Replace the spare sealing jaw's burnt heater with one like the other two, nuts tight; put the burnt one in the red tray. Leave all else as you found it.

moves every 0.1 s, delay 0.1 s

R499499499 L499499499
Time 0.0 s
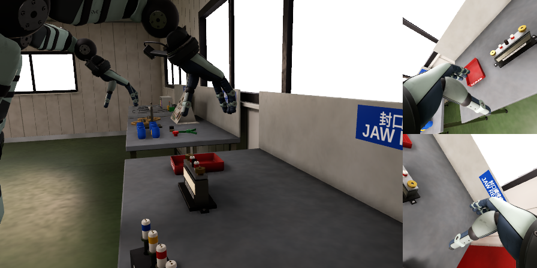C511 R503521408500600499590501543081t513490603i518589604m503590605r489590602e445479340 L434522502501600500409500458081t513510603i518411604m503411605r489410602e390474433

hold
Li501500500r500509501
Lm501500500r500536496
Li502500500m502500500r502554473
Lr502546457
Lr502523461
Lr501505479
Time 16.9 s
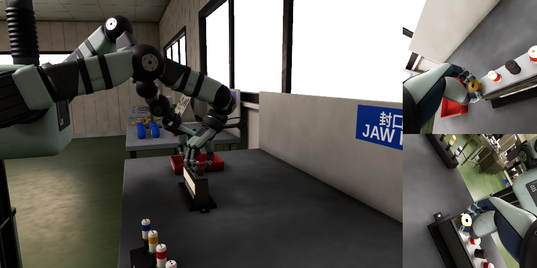C511 R499567459499600500413499451027t514521604i520560605m506561606r492536547e467493433 L491567499500600500413500451027t514481605i520440605m505444605r492464547e435463505

R498499499500549500500i500506500m500504500r500500505 L498500499499549501500t499505500i500495500m500492500r500501504
R498499499500548500500i500501500m499500500r500499505 L498500500500549500500t499502500i500499500m500498500r500501505
R498499499500549500500m500499500r500499504 L498500500500550500500r500501504
R498499499501550500500m500499500r500499503 L499499499499551501500t500499500r500501504
R499499499501550500500 L499499499499551501500
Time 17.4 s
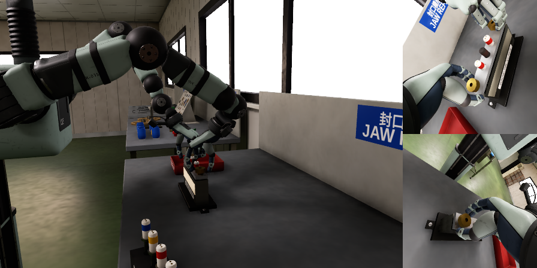C511 R498568459500600499408500539039t513514604i520566605m505566605r492534553e471486415 L490568499500600501407500538041t513487605i520434605m505434605r492466553e430464531

R499499499501549500500r500500501 L499499499499551500500
R499499500501550500500r500500501 L500499499499551500500r500500501
R499499500501550500500 L499499499499550500500
R499499501501550500500 L499499499499550501500
R499499501500550501500 L498500499500550501500
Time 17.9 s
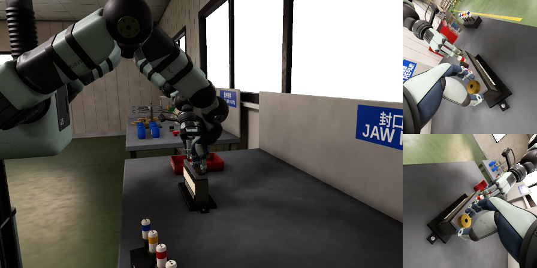C511 R498568459500600500478500598038t513514604i520565605m506564605r492534555e466474396 L491567499501600500478500598039t513487605i520435605m505435605r492466555e435473536

R498499500500550500500 L497500498500551500500
R498499499500551500500e493488505 L498499498500551500500m501498500
R498499500500550500500 L498499499500550501500
R499499501500550500500 L498499500500549501500
R499499501500549500500 L498500501500548500500
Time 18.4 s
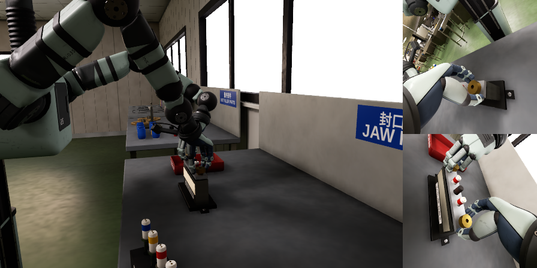C511 R497568458499600500566501575039t513514604i520565605m506565605r492534555e461466396 L490567499501600500567499574040t513487605i520435605m505434605r492466555e447487525

R499499502500549500500 L498500501500548500500m500501500
R499499501500550500500 L498499500500548500500
R499499500500550500500e493510551 L498499499500548500500
R499499500500543500500 L498499499500542500500
R499500499500533500500 L498499499500532500500e501503478
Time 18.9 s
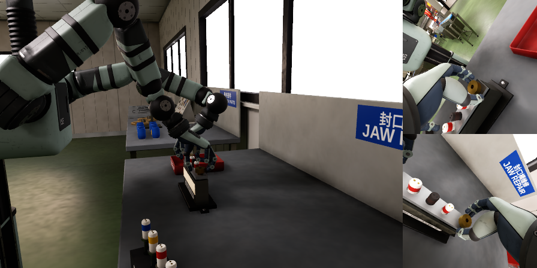C511 R497567459499600500600501493039t513514604i520565605m506565605r492534555e456464423 L490567499501600500600499491039t513487605i520435605m506435605r492466555e452496509

R499500499500520500500 L498500500500518500500
hold
hold
Rt500501500i500499500m500499500 Lt500499500i500501500m500501500
Rt500504500i500496500m500495500 Lt500495500i500505500m500504500
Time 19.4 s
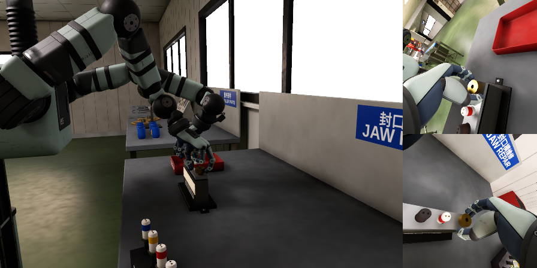C511 R497567459500600500592500461039t513514604i520565605m506565605r492534555e455467431 L490567499501600500592499461039t513487605i520435605m506435605r492466555e452496503

Ri500495500 Lm500505500
Rt500504500i500495500m500495500 Lt500495500i500505500m500505500
Rt500504500i500495500m500495500 Lt500495500i500505500m500505500
Ri500495500m500495500 Lt500498500i500505500m500505500
Rt500504500i500498500m499500500 Lt500496499i499501500m500501500
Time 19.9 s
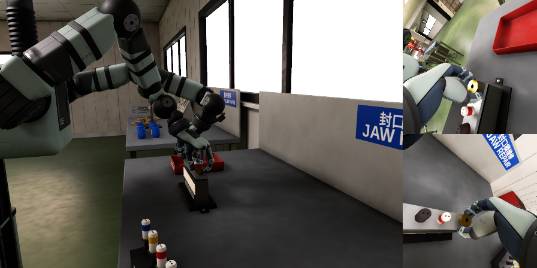C511 R498567459500600500592500461028t513519604i520559605m506559606r492534555e455467431 L490567499501600500592499461027t513482605i520441605m506442605r492466555e452496503

Rt500504500i500501500m500501500 Lt500491498i499503499m500502499r500500498
Rt500502500i499498500m500497499 Lt501484496i499505498m499504498
Rt500507498i499494499m500493498r500500498 Lt501484496i499506498m499505498r500500497
Rt501513497i499490498m500490497 Lt501482495i499508498m499507498
Rt501514496i499490497m500490497r500500497 Lr500500498
Rt501516496i499490498m500490497 Lr500500498
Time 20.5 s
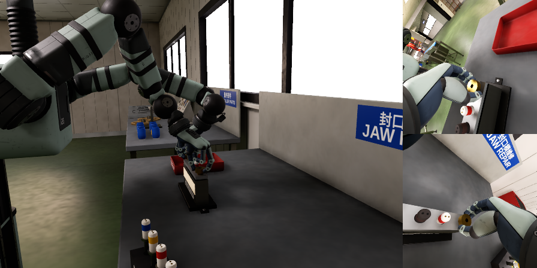C511 R498567459500600500592500461023t513522604i520557605m505557605r492534554e455467431 L491567499501600500592499461023t513479604i520444605m505444604r492466552e452496503

R497499500500491500500r500500498 L497498499501491500500r500500498
R497500500500479499500i499490498r500500498 L497498499501480500500r500500498
R498500500500466499500t501515496r500500498e509494469 L497499499500466500500r500500498
R498500500500454500500t501512496i499492497m499491497r500500498 L497498499500454500500
R498500499500450500500t501510497i498493498m499492497r500500498 L498498499500450500500r500499498
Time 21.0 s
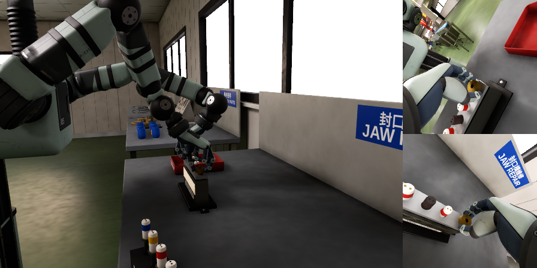C511 R498568459500600499600500498022t513522604i521556606m506557606r492534551e456465424 L490567499501600500600499498022t513479604i520444605m505445605r492466550e452496508

R498500499501450499500t501509498i499495499m499493498r500500498e506496455 L498498499501451500500
R498500499500450499500t501512497i499494498r500501498 L497498499501450500500
R498499500500450499500t501516496i499492498m500492498 L497499500500450500500t501485496i499506499m501505498r500499499
R499500500500449500500m500491497r500501499 L498499500500450499500t502483495i499506498m501506497
R499500499500448499500t501517495i499491498r500501499 L498499500501448499500
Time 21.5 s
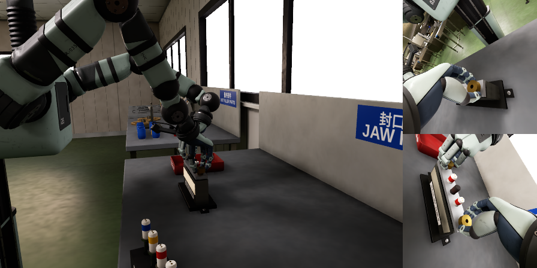C511 R498568459499600500561500579022t513521604i520556605m505556606r492535548e460464399 L490567499500600500561500579022t511479604i520444605m505444605r492465548e447487525

R499499500500447499500t501515496i499493498 L498499500501447500500m500506498
R500500500500446499500t500516496i499492498r500501499 L498499500500447500500e477477523
R500500500500446499500t500515496 L498499500500447499500
R500500500500447499500t499514496i499493498m500493497 L498500500501448499500
R500500500499448499500t499513497i499494498m500494498 L498500500501448499500t505484496m499508498
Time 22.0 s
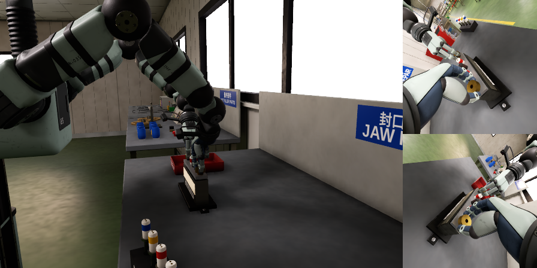C511 R498567459500600500466500594022t514521604i520555605m505556605r492536547e466473398 L491567499500600500467500594022t510478604i520444605m506443605r492464547e435473537

R500500500499448499500t499511497 L498500501501447499500
R500500500499448499500 L498500501501447500500e495486486
R500500500499449499500t498513497 L498500501501449500500
R500500500499450500500t499515496i498491498m500492497 L498500501501449499500
R500500501499451500500t499516496m500491497 L498500501502450499500i499509498m500509497
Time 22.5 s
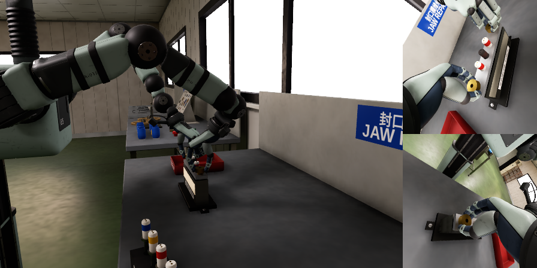C511 R498567459500600500403500525022t513522604i520556605m505557606r492536547e471486415 L491567499500600500403500526022t514477604i520442605m505443605r492464547e430464532

R499500501499451499500 L499499501502451499500
R499500501500450499500t500514496 L499499501501449499500
R499500502499451499500t500512497i499492498m501491497 L499499501500450499500t500486496m500508497
R499500502499461499500t500511497i500494498m501492497 L499499501501459499500t499490498i499507499m500505498
R499500502499473499500t501509498m501493498 L499499501501471499500
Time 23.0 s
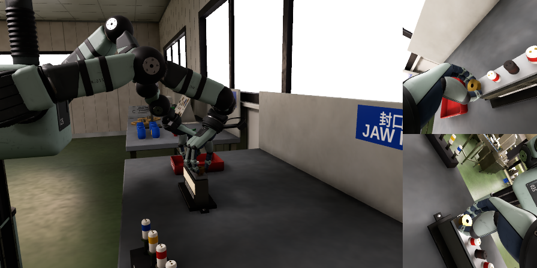C511 R498567459500600500421500439022t512522604i520556605m505557606r492536547e468495433 L490567498500600500420500440022t515478604i520443605m505444605r492464547e436463504

R499500501500486499500t501508498i499495499 L499499501500486499500t499488497m500506498
Rm500493498 Lt499487496i498507498
Rt502509498i499495499 Lt500487496
Lt500488497i499506498
Rt501506499i500497499m500495499 Lt500492498i499504499m500504498
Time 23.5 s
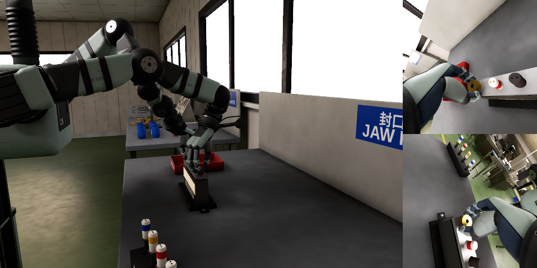C511 R499567459500600500433500425022t511522604i520556605m505557606r492536547e465495438 L491567498501600500433500426023t514479604i520443605m506444605r492464547e437466498

R499500501500503500500t500501500i500499500m500499500 L499499501500501500500t500498500i500501500m500501500
R499500501500505500500t500499500i500501500m500501500 L499499501500503500500t500501500i500499500m500499500
R499500501500507499500 L499499501500507500500
R498500501500513499500t500499500i499501500m500501500 L499500501500513501500t500501500i500499500m500499500
R498499501501524500500t500498500i499501500 L499500501500523501500i500499500m500499500
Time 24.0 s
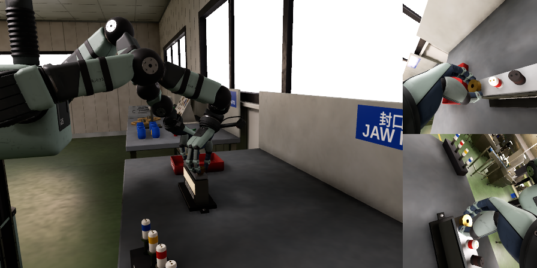C511 R499567459500600500428500431025t511521604i520557606m505560606r492536547e466496437 L491567498500600500428500431026t514481605i520442605m506443605r492464547e437465499

R498500501501534500500t500496500i499504500m500503500 L499500501500533501500t500503500i500496500m500496500
R498500501500542500500t500493500i500509500m500507499r500499503 L499500500499542501500t499506500i500493500m500493500r500501503
R497499501500548500500t501494500i500509499r500499504 L498500500499548501500r500502505
R497499500500549500500i500505499m500504499r500499504 L498499500499549500500t499503500r500502505
R498499499501549500500i500501500m500500499r500499505 L498499499499549500500r500501505
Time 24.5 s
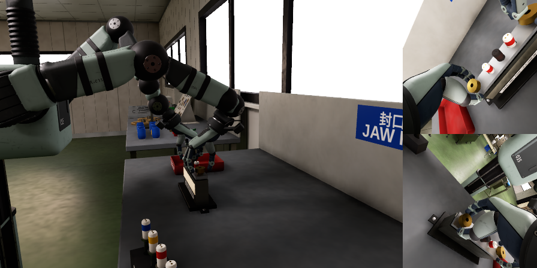C511 R498567459500600500400500497039t512514604i520566605m506566605r492535550e470493425 L490568499499600501400499496038t513486605i520435605m506436605r492466551e433461516

R498499499501549500500i500498500m500499500r500499504 L498500499499550501500e494515548
R498499499501549500500r500499504 L499500499499551501500r500500503
R498499500501549500500 L500499499499551501500
R499499500501550500500 L499499499499551500500
R499499499501550501500 L499499499499551500500
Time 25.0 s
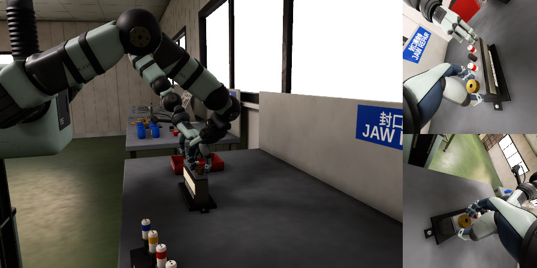C511 R498568459500600500439500579039t512513604i520565605m506566605r492534555e469480408 L490567499500600501438499578039t513486605i520435605m506435605r492466555e431467537

R499499499501550500500e490483473 L499499499499550501500
R499499501500550500500m499501500 L499499499499550501500
R499499501500550500500 L498500499499550501500
R498499500501550500500 L497500498499550500500m500497501
R498499499501550500500 L497499498500549500500
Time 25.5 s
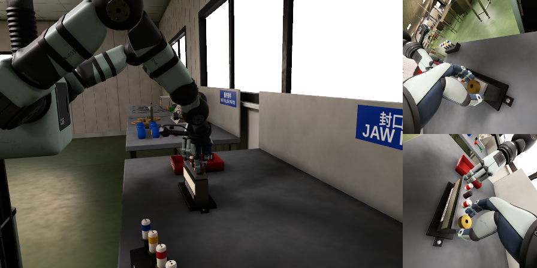C511 R498568459500600500528500596039t512513604i520565605m505565605r492534555e463469396 L491567499500600500528500596039t513486605i520435605m506436605r492466556e441479533

R498499500500549500500 L498499499500549501500
R499499501500548500500 L498499500500548501500
R499500502500549500500 L498500501500548500500
R499499502500549500500 L498500501500548500500
R499499501501549500500 L498499500500548501500
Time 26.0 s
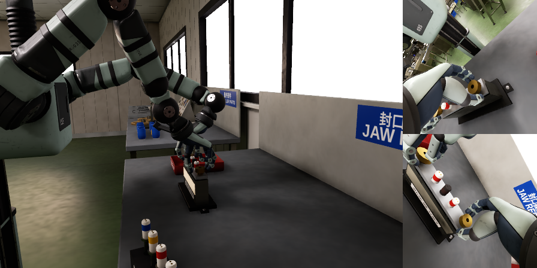C511 R497568459500600500593500536039t512513604i520565605m505565605r492534555e456461411 L490567499501600500593499535039t513486605i520435605m505435606r492466556e450492518

R499499500501550500500 L498499499500548501500e505511468
R499500499500542500500 L498500499500540500500
R498500499500532500500 L498499499500531500500
R499500499500518500500 L498499500500516500500
R499499500 L499499500500505500500
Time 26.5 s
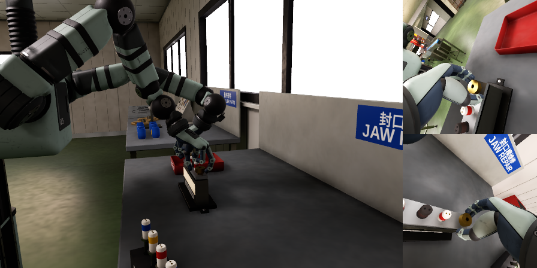C511 R497568459500600500593500464039t512513604i520565605m505565605r492534555e451465433 L490567499500600501593500463039t513486605i520435605m505435606r492466556e451496503

hold
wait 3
R499500499
R500500499
hold
hold
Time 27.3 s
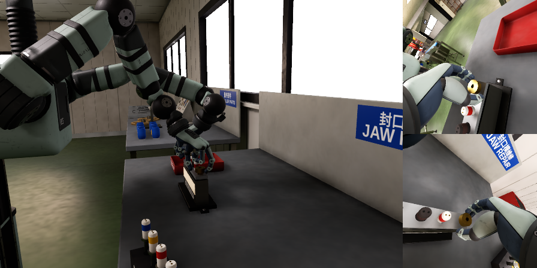C511 R497568458500600500592500462039t512513604i520565605m505565605r492534555e451465435 L490567499500600501593500462039t513486605i520435605m505435606r492466556e451496502

hold
Rt500503500i500497500m500497500 Lt500496500i500504500m500504500
Rt500505500i500496500m500495500 Lt500494500i500505500m500506500
Ri500496500 Li500505500m500506500
Rt500504500i500496500m500495500 Lt500495500i500506500m500506500
Rt500504500i500496500m500495500 Lt500495500i500505500
Rt500504500i500496500m500498500 Lt500496499i499502500m500503499
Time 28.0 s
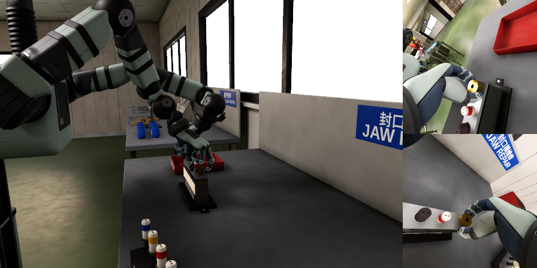C511 R498568458500600500592500462030t512518604i520561605m505560605r492534555e451465435 L490567499500600501593500462028t513481605i520440605m505441606r492466556e451496502

Rt500504500i500501500m500501500 Lt500490498i499503499m500504498r500500498
Rt500501500i500499500m500498499 Lt501485496i499507498m500507497
Rt501506498i500497499m500495498r500500499 Lt501484495m500507497r500500497
Rt501507498i499495499m500494498r500500497 Lt501483495i499509498m499509497
R498499500500495500500t501506499m500495499 L497499500500495500500r500500498
R499499500501485500500t501506499m500495499 L497499501500485499500r500500498
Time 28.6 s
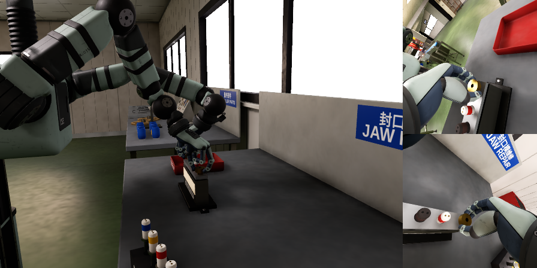C511 R498568458500600500592500462023t513523604i520559605m505558605r492534554e451465434 L490567499500600501593500462022t513478604i520443605m505444605r492466553e451496502

R499499500501472500500t500508498i500495499m500494498r500500498 L497499501500472499500t501483495m500507498r500500498
R499499500500458500500r500500498 L497499500500458499500t502484495i499507498m500506498r500500498
R499499500500451499500t500511497i500493499m500493498r500500498e516495449 L497499500500451500500t502485496i499506498m501505498r500500498
R498498500500450499500r500500498 L498499500500450500500t503487497i499505499m500504499r500500498
R498498500500451499500t501512497r500500498 L498498500500451500500t503488497i499504499m500503499r500499498
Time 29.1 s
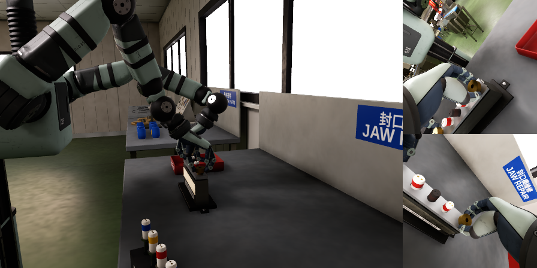C511 R498568458499600500598501520023t513522604i520558605m505557605r492534551e455461419 L490567499501600500598499520021t511479604i520445605m505446605r492466550e451493514

R498499500500450499500r500501498 L497499500500450500500
R498499501500450499500t501513497r500501498 L497499500500450500500
R498498501500448499500 L497499501500449500500t503489497m500503499r500499499
R498498501500446499500 L497499501501447500500t504487497
R498499501500447499500r500501499 L497500501501447500500m500504499
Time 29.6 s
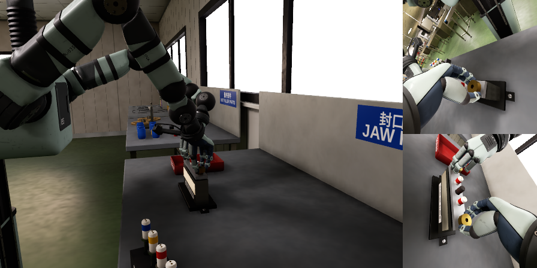C511 R498568458499600500542500591022t513523604i520558605m505557605r492535548e461466396 L491567499500600500542500591022t511479604i520444605m505445605r492465548e443482530

R498499500500447499500t501514496i499493498 L497500501500447499500t505484496i499506498m500505498r500499499
R498499500500447499500t501515495i499492498m500492497 L497500501500447499500e479481516
R498499500500447499500 L497500501501447500500
R498499500500447499500 L496500500501448500500t505484496i499507498m500506498
R499499499499447500500t500513497i499494499m500494498 L497500500501448500500i499509498m500507498
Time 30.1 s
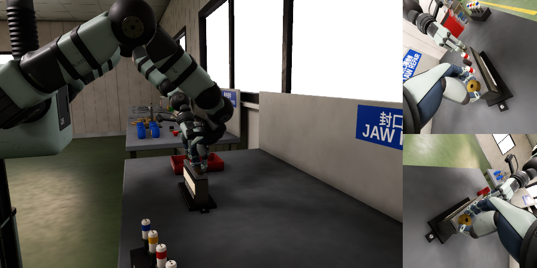C511 R498567459500600501447500585022t513523604i520558605m505556605r492536547e468477403 L491567499500600500447500585021t511478604i520443605m505444605r492464547e432469538

R499499499499448500500t500511497m500495498 L497500500501448499500
R499499499500451499500 L497500500501449499500t504484495m500508497
R499499499500451499500i499493498m500494498 L498500500501450499500t503486496e511492456
R499499498499452499500t500512497m500493498 L498500500501451499500t503488497i499508498m500507498
R499499499499451499500 L499499500501450499500t502489497i499509498m500506498
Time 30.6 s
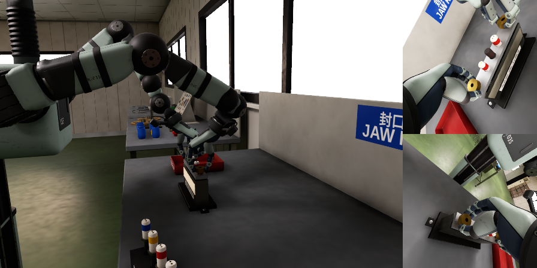C511 R498567459500600501400500505022t513523604i520558606m505557605r492536547e471491421 L491567499500600500400500506021t513477604i520442605m505444605r492464547e432462524

R499499499499450499500t500513496m500492497e489511533 L499499500501449500500
R500499499499458499500t501515496i499492498m500491497 L499499500500456499500t501490497i498508498m501504499
R500499499499468500500 L499499500500466499500m501503499
R500499499500481500500 L500499500501480499500t501490497i499507498
Lm500503499
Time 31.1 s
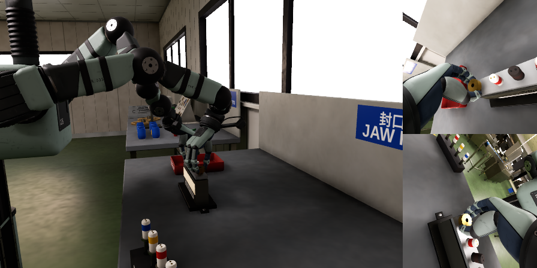C511 R498567459499600500428500431022t511523604i520558605m505557605r492536547e466495437 L490567499500600499427500431022t514478604i520443605m505445605r492464547e437465501

L500499500500499500500t501487497m500504499
Lt502485496i499508498m499505498
Rt502512496i499493498m500492497 Lt501487497i499507499m500504499
Rt501505499i500497500m500497499 L499499500500501500500t501494499i499503500m500501500
R500499499500504499500t500499500i500501500m500501500 L499499500500502500500t500501500i500499500m500499500
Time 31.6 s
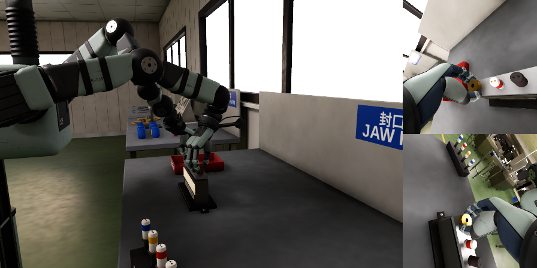C511 R498567459499600500433500426022t511523604i520558605m505557605r492536547e466496438 L490567499500600500432500426021t513478604i521444605m505446605r492464547e437466499

R500499499500507499500 L500499500500505500500m500499500
R500499499500510500500t500499500i500501500 L500500500500508500500t500501500i500499500m500499500
R499499498500520500500t500499500m500500499 L499500500500518500500i500499500m500498500
R498500498501531500500t500497500i500502500m500501500 L499500500500530500500t500502500i500497500m500497500
R498500499501540500500t501493500i500505500m500505500r500499502 L498500500500540501500t500506500i500494500m500492500r500501502
